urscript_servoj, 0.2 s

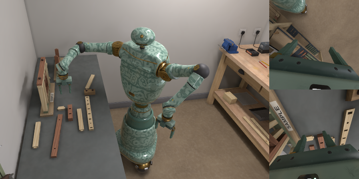R joints 89 61 -88 91 117 -91 1, 523 -357 943, 9 13 -99, -82 57 0, 56. L joints -11 127 -22 129 108 -42 45, 310 422 927, 0 0 -100, 1 100 0, 110. Torso joints 323. Base. Camera 1257 882 2021, -63 -49 -60, -65 76 7
servoj([1.5518, 1.0689, -1.5326, 1.5860, 2.0430, -1.5932, 0.0150]) # right
rq_move(125) # right
servoj([-0.1872, 2.2191, -0.3770, 2.2599, 1.8926, -0.7350, 0.7868]) # left
rq_move(0) # left
set_torso([0.323])
set_base([0.000, 0.000, 0.0000])

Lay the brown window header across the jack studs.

servoj([1.4427, 1.0291, -1.4498, 1.5862, 1.9807, -1.3220, -0.0863]) # right
set_base([0.000, 0.000, -0.0002])
